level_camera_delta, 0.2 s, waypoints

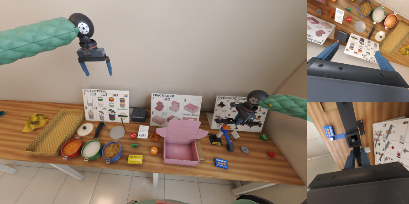R 551 605 444, -1 100 0, 8 0 100, 17. L -289 299 536, 0 100 0, -100 0 -7, 110. Base. Camera 864, 0 69 72, 100 0 0

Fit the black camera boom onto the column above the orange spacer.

R500507500500500500483 L500500500
